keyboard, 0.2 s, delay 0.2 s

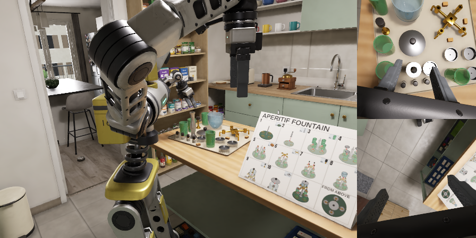R 130 93 541, 0 100 0, 9 0 100, 110. L 67 341 1413, 41 88 23, 49 0 -87, 52. Base. Camera 555, -1 29 96, 100 5 0

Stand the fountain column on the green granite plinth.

L> f18
